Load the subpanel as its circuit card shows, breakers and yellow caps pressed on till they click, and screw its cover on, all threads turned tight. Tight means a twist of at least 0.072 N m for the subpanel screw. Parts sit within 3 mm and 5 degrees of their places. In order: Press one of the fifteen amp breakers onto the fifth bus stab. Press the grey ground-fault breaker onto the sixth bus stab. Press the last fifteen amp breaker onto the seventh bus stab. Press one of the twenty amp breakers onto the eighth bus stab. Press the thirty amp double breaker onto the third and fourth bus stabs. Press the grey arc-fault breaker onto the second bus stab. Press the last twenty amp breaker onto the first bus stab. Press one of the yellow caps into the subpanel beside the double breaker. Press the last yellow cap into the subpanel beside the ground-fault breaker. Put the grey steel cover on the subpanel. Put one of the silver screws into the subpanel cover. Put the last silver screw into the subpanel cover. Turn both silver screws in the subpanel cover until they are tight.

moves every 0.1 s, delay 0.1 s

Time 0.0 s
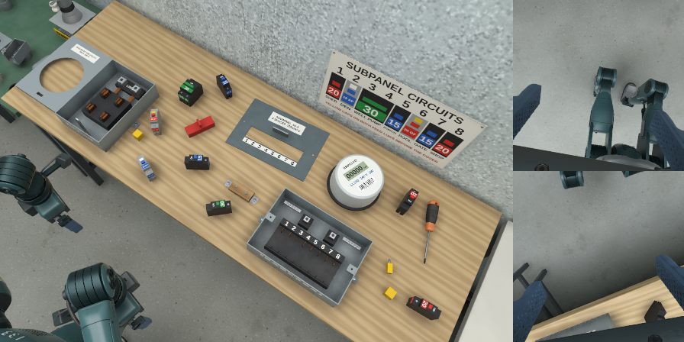C566 R433719269500600500431500572110e455677199 L384726321501600500569499428110e309686325

hold
R500498500 L500498500
R500493500e500493500 L500493500e500493500
R500486500e500485500 L500485500e500485500
R500479500e500479500 L500479500e500479500
R500474500e499478501 L500474500e501477499
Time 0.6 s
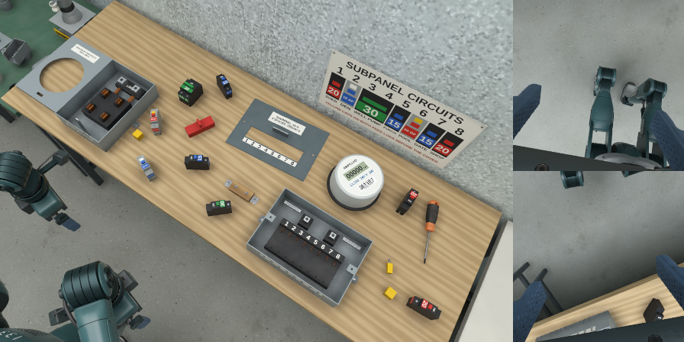C566 R433713269500600500431500572110e455672199 L384721321501600500569499428110e309680324

R500474500e499478501 L500474500e501477499
R500477500e500479500 L500477500e500478499
R500479500e500479500 L500480500e500479500
R500480500e500479500 L500480500e500480500
R500481500e500479500 L500481500e500480500
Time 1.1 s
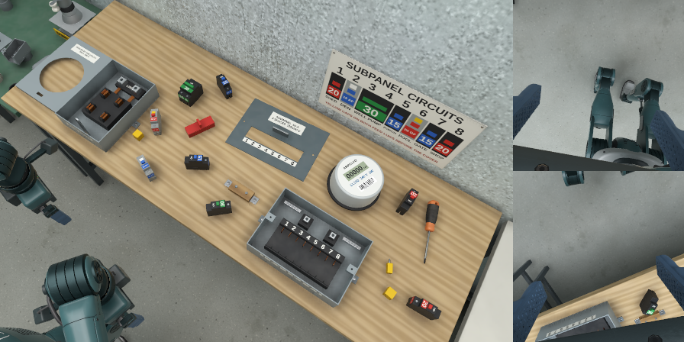C566 R433701269500600500431500572110e455661199 L384708321501600500569499428110e310669324

R500479500e500479500 L500479500e500479500
R500479500e500479500 L500479500e500479500
R500480500e500479500 L500479500e500479500
R500480500e500479500 L500480500e500479500
R500483500e501480500 L500483500e499481501
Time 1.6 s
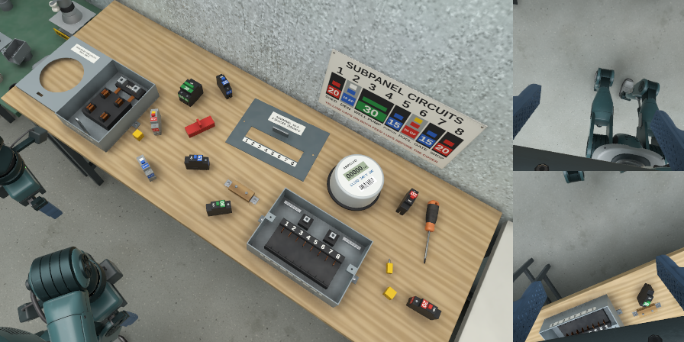C566 R433690269500600500431500572110e455649199 L384697321501600500569499428110e310658324

R500488500e502483499 L500489500e499484502
hold
hold
L500500500
hold
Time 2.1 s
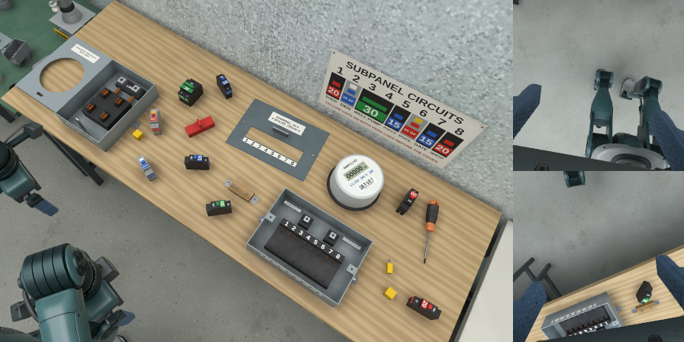C566 R433687269500600500431500572110e456645199 L384694321501600500569499428110e309654325

hold
B501500500
B506499500
B514497499
B524495498
B533493498
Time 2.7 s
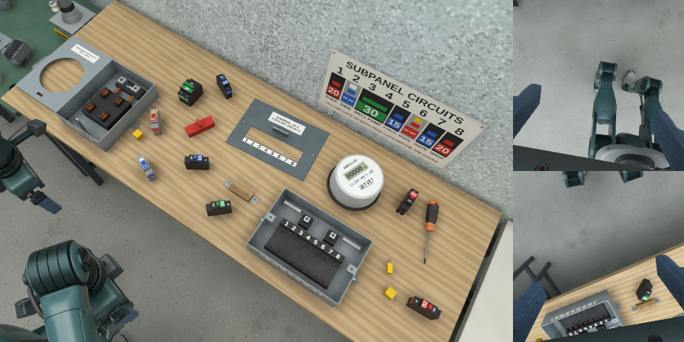C566 R438686272500600500431500572110e460645202 L388694324501600500569499427110e314654327

B542492497
B549491497
B556489496
B561488496
B564487496
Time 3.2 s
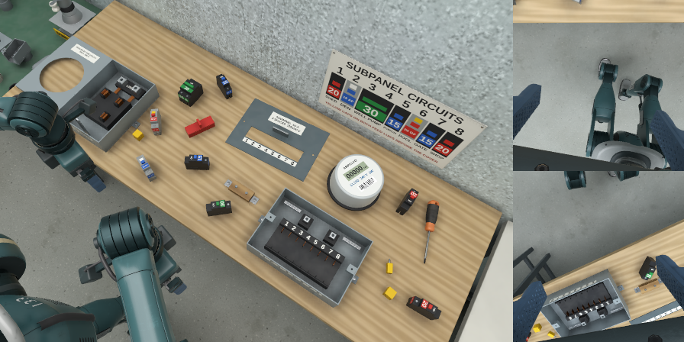C566 R462687286500600500432500573110e483645215 L413694338501600500568499427110e338654343

B567487496
B569486496
B570486495
B570486495
B567487496
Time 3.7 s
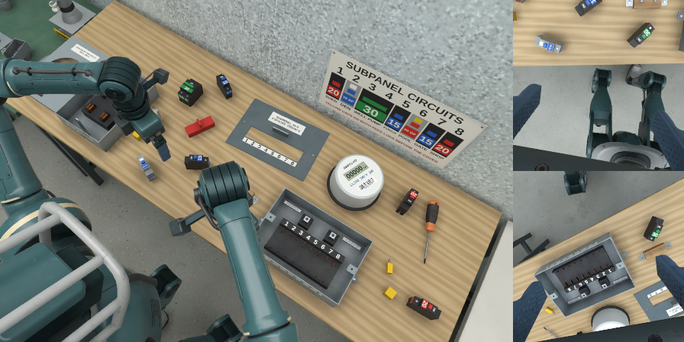C566 R495687304500600500433500574110e514645233 L447694358501600500567499426110e372654363

B564487496
B558488496
B553489496
B547491497
B539493498
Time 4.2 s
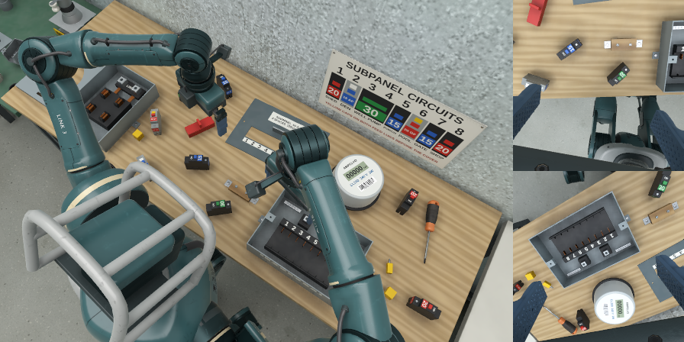C566 R522687318500600500434500575110e541645247 L475694373501600500566499425110e400654379

B531494498
B522496498
B513497499
hold
hold
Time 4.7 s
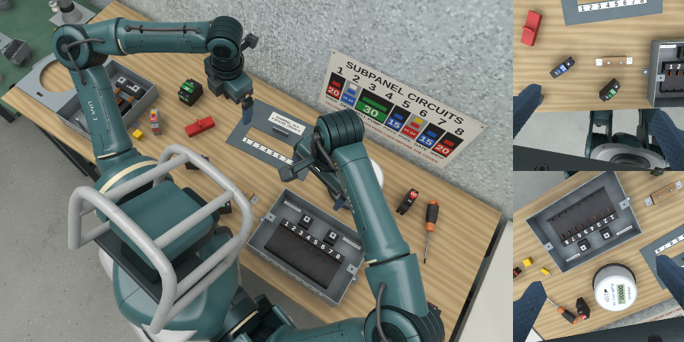C566 R531687323500600500434500576110e550645252 L485694378501600500565499424110e410654385

hold
hold
hold
hold
L499499501
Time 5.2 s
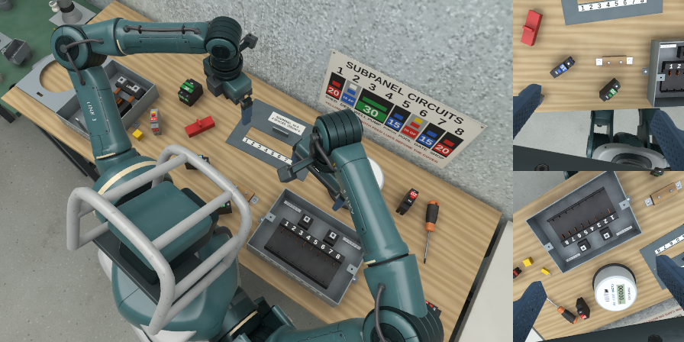C566 R531687323500600500434500576110e549645252 L484694378501600500565499424110e410654385

L498499505500499499500
L496499509501498499500e493500498
L493498513502497499500e490500496
L491496516502496498500e487501496
L488496520501496497500e484503497
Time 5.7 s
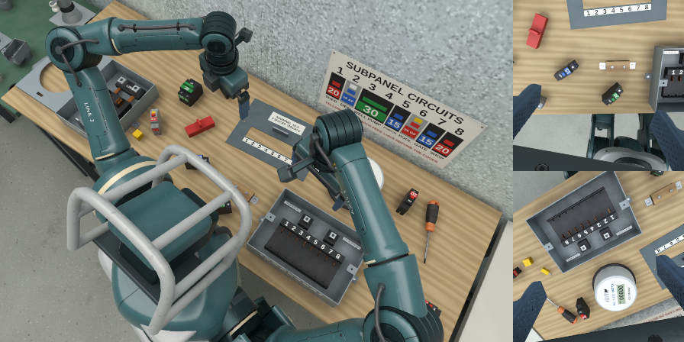C566 R531687323500600500434500576110e549645252 L481693383503600502568499427110e406654384

L485496524502495497500e481503496
L482497526502495497500e480505496
L480497528502494496500e478507495
L477499530502494496500e476509495
L473500532502493496500e475511495
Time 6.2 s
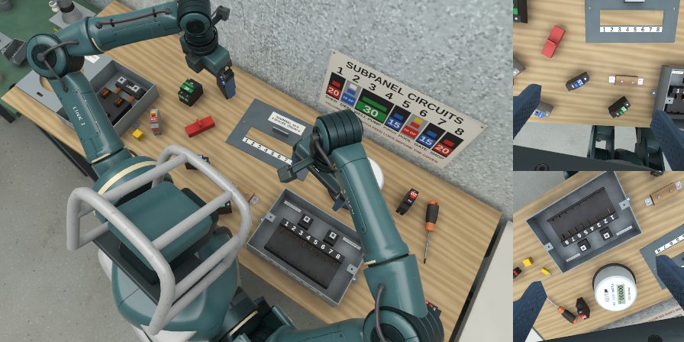C566 R531687323500600500434500576110e549645252 L471692397510599506575497434110e394657381

L470502532501493496500e475513495
L469505532500494496500e475516495
L467509532500495496500e475519496
L467513530500495496500e476521496
L468517528499496496500e477523497
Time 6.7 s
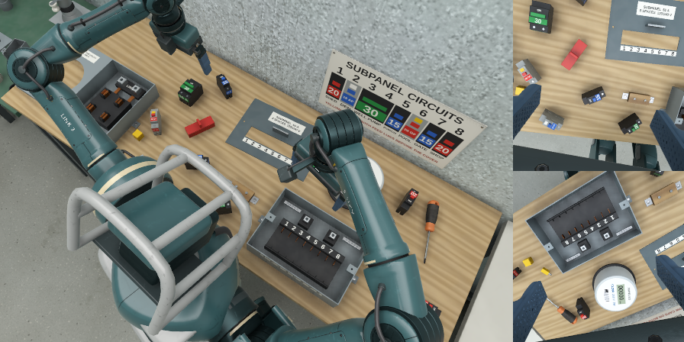C566 R531687323500600500434500576110e549645252 L454695414517598508582490443110e381667379

L469522527498497496500e480525499
L471526525498498496500e482528501
L475530523497500497500e486529503
L480533519497502498500e490529504
L485536517497503498500e493530506
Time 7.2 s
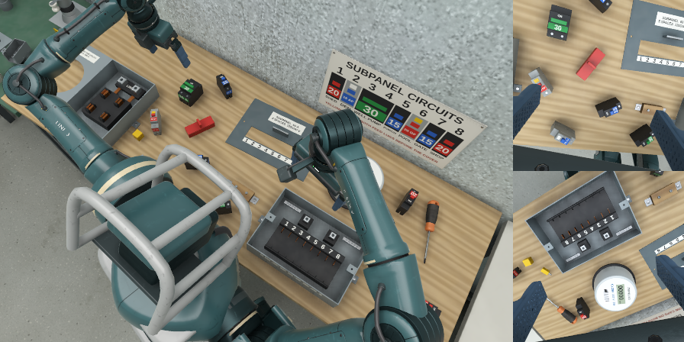C566 R531687323500600500434500576110e549645252 L439709427524597504582482445110e372682379

L490537515497504498500e496529507
L496538513497506499500e501528510
L501539510497508500500e505527512
L506537508498509501500e507527513
L510534507499510501500e510524514
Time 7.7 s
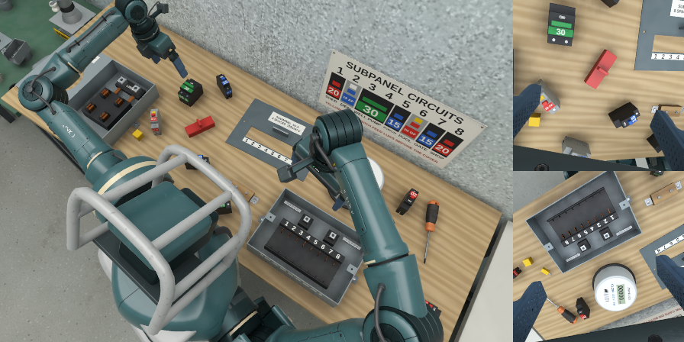C566 R531687323500600500434500576110e549645252 L438729433526596495574477437110e373697384

L513532506499511502500e513519514
L515529505500512503500e513514513
L517526504501512503500
L517522504502512503500
L516519503502512504500e516509513
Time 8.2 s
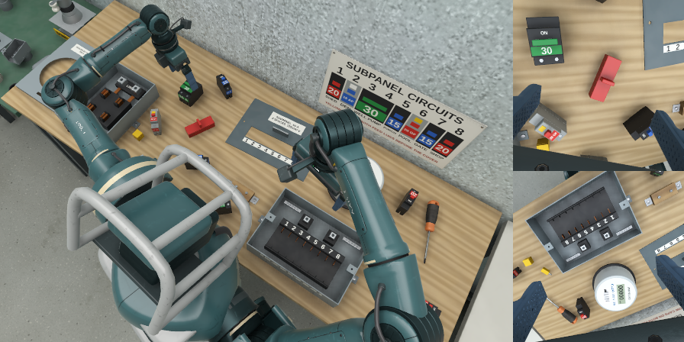C566 R531687323500600500434500576110e549645252 L446744436520597491560480422110e380705392

Re501499500 L516515503503512505500e517503511
Re501501500 L515512504503512505500e516499510
L514509506504512505500e517498511
Re500500500 L513507506504511505500e515496509
L509506504504509505500e512497507
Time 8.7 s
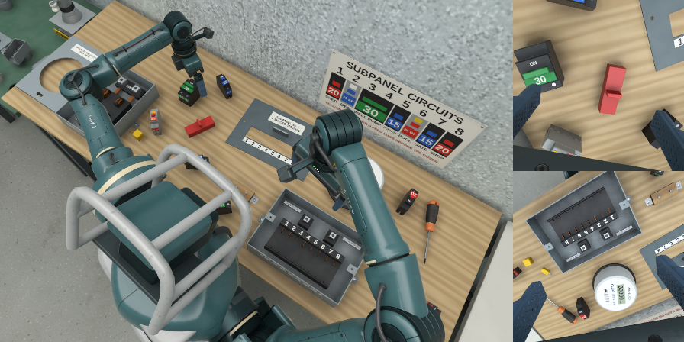C566 R531687323500600500434500576110e550645252 L453750438510599493543489411110e389705397

Re500501500 L508502505504508504500e511496505
L507502505504506504500e511495504
L505501505504505504500e508496503
L504500503503505503500e507496503
L503500503502504502500e506495502
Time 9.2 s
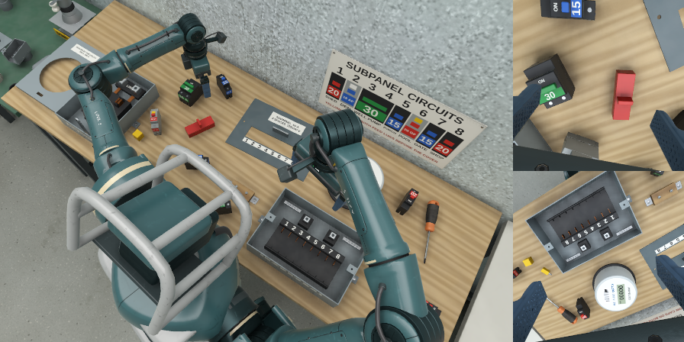C566 R531687323500600500434500576110e550645252 L457751441502600499533498406110e394703400

L502500502501503502500
L501500501
hold
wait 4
L499500500
hold
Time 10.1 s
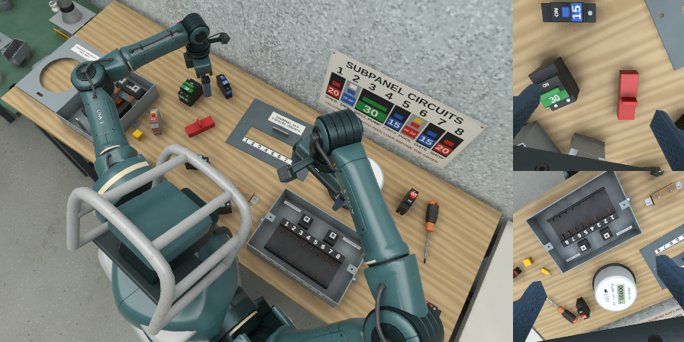C566 R531687323500600500434500576110e550645252 L457751441500600500530500405110e395702400

hold
hold
R506504498500506500500 L505503506501498500491
R513509496500515500500 L510508514501495500482
R524517493500527500500e504502486 L518514525500492500500
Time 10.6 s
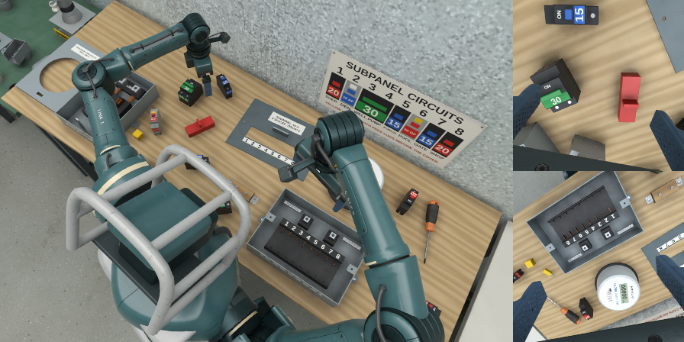C566 R533688322500600500442500582110e551646251 L459753444500600500534500406100e398702401

R534524490500537500500e505503481 L524520534500489500500
R541529487500545500500e507504479 L525524534501488500500
R545532485500551500500e509508480 L522525530501490500500
R546533485500552500500e515514483 L513521519501494500500
R546533485500553500500e521522484 L506516510501497500500
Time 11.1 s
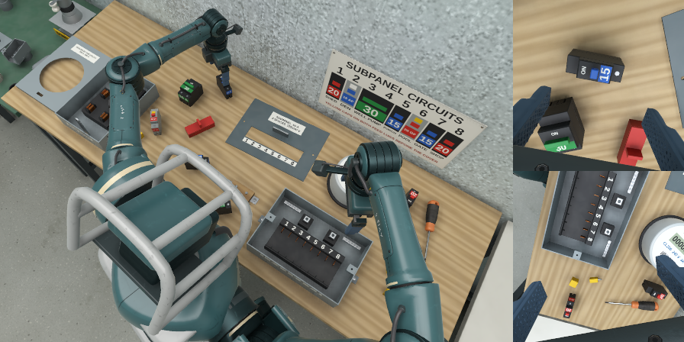C566 R554704316500600500520500598110e555650241 L469764459500600500549500413092e417705407

R546533485500553500500e523525485 L502508504
R546533485500552500500e521526487
R546533485500552499500e520528488
R546533485500552499500e519530489
R546533486500553500500e518530490
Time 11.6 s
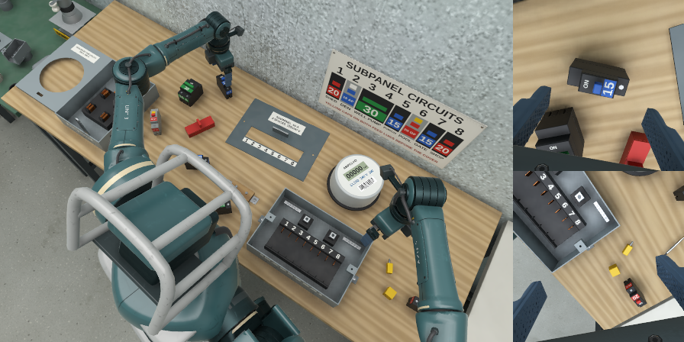C566 R579721308500600500592500540110e567664235 L470766460500600501550501413092e418705407

R547534485500553500500e516530492
R546534485500553500500e513527494
R545533486500552500500e511525497
R543530487500549499500e509522500
R538527488500543499500
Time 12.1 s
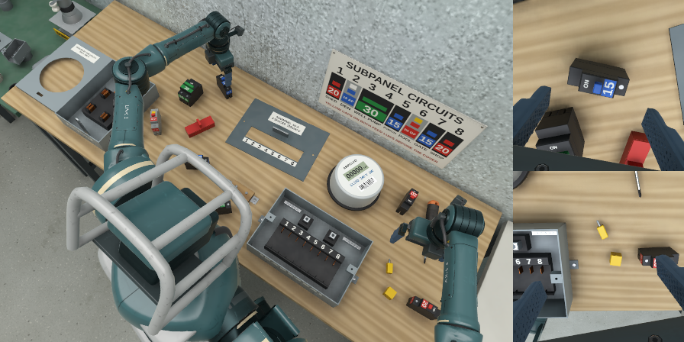C566 R603739301499600500585500448110e574678233 L470766460500600501550501413092e418705407

R528519491500532499500
R518512495500521500500
R508506498500510500500
hold
hold
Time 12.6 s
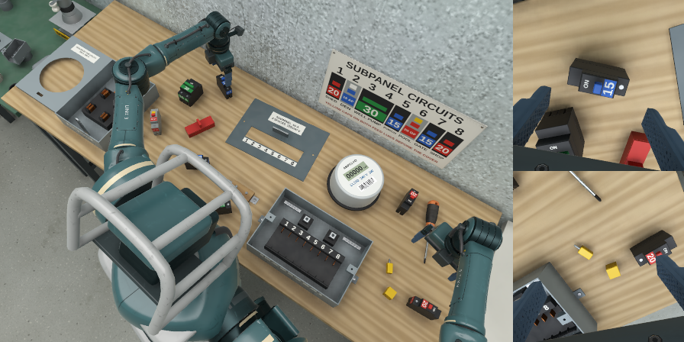C566 R611745298500600500563500422110e575681234 L470766460500600501550501413092e418705407

hold
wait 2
L501506501
L502514502500500499500
L503526502
L503534503500499499500
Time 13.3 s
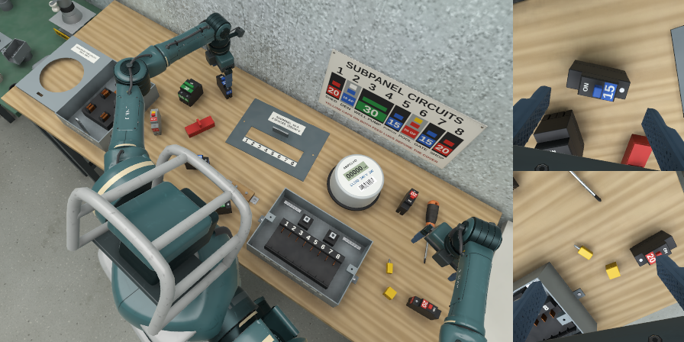C566 R611745298500600500563500422110e575681234 L470770461501600501550500413092e419708407

L502534502500499499500
L501529501
L500521501500500499500
L501513501
L501505500
